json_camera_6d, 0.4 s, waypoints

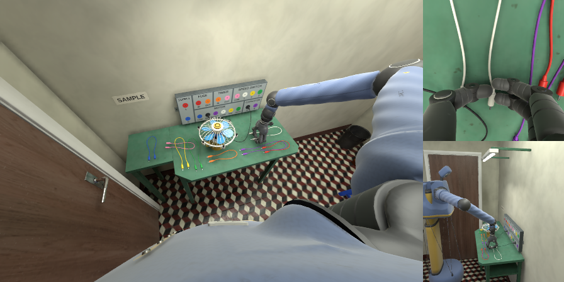R 341 -14 1072, -4 61 79, 28 76 -58, 0, tips 0 -13 158, 15 6 158, -15 12 160. Base. Head -12 53. Camera 849, 0 -60 -80
{"arm": {"position": [0.341, -0.014, 1.072], "rotation": [0.958, -0.202, 0.202, 0.283, 0.764, -0.579], "gripper": 0.000, "thumb": [0.000, -0.013, 0.158], "index": [0.015, 0.006, 0.158], "middle": [-0.015, 0.012, 0.160]}, "base": [0.000, 0.000, 0.000], "head": [-0.218, 0.918]}

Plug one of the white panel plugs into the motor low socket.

{"arm": {"position": [0.341, -0.014, 1.072], "rotation": [0.958, -0.202, 0.201, 0.283, 0.764, -0.579], "gripper": 0.000, "thumb": [0.000, -0.005, 0.153], "index": [0.015, 0.001, 0.156], "middle": [-0.015, 0.003, 0.156]}, "base": [0.000, 0.000, 0.000], "head": [-0.210, 0.914]}
